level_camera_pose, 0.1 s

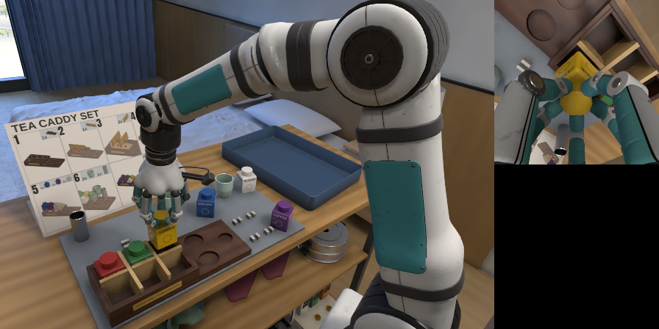R -151 494 591, -5 100 3, -86 -2 -51, 28, tips 0 -21 146, 19 -6 145, 12 18 146, -14 19 146, -22 -7 146. Camera 651, 4 51 86, 100 -8 0
R462623398495600503414498449028t500500500i500500500m500500500r500500500l500500500

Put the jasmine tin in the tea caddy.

R462625398495600504414497448013t500530479i464510472m476467467r524465467l540514468
